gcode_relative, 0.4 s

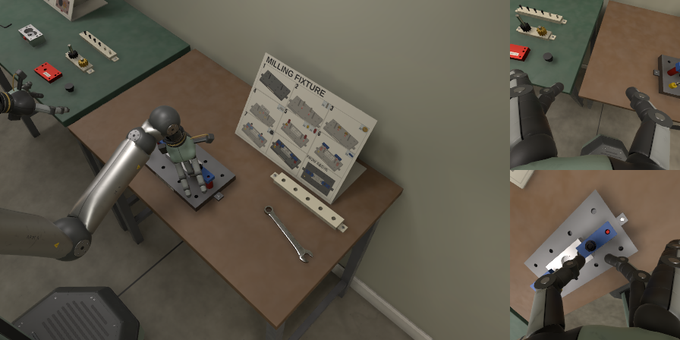R 628 -179 122, 24 -1 -97, -55 -82 -13, 29, tips 0 -24 145, 23 101 131, 0 22 147, -23 101 131. L 453 287 174, 75 14 -64, 20 -98 1, 97, tips 0 58 145, 23 -99 133, 0 -56 147, -23 -102 129. Base. Camera 198 -859 1158, 42 41 -81, 70 -71 0

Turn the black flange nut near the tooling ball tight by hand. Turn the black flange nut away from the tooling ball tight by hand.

T1 G91 G1 X-22.0 Y1.4 Z0.5 A-8.8 B-7.8 C25.5 S28.8
T1 M100 (index) 0.0 0.8 -0.9
